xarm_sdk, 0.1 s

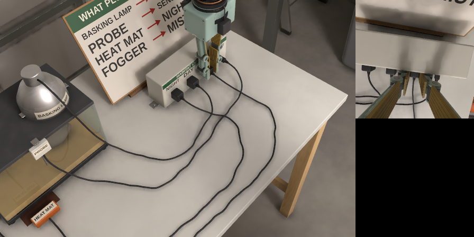R 879 -201 55, 1 0 -100, 1 -100 0, 26. Camera 299 456 943, 46 -41 -79, -71 -70 -6
arm.set_servo_cartesian([879.3, -200.8, 54.7, 179.8, -0.3, 0.3])
arm.set_gripper_position(124)

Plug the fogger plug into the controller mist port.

arm.set_servo_cartesian([877.3, -200.4, 55.7, 179.9, 0.2, 0.3])
arm.set_gripper_position(208)
